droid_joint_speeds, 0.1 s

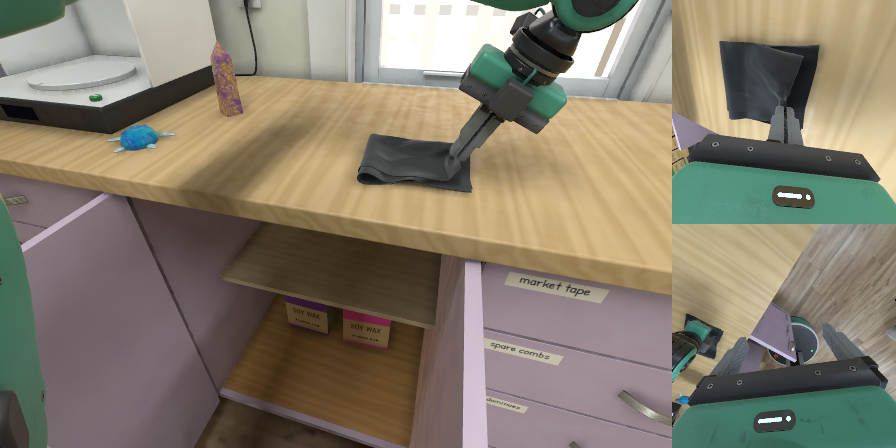R joints 109 13 -86 71 -75 104 -120, 643 -17 1156, 0 0 -100, 0 -100 0, 110. L joints 100 40 -109 94 95 -102 95, 580 293 924, -23 35 -91, 63 -66 -42, 2. Torso joints 585. Camera 219 -20 1133, 36 71 -61, 88 -47 -2

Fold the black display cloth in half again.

[0.00, 0.00, 0.00, 0.00, 0.00, 0.00, 0.00, 0.00, -0.09, -0.08, 0.00, -0.11, -0.05, 0.06, -0.01, 1.00, 0.000]
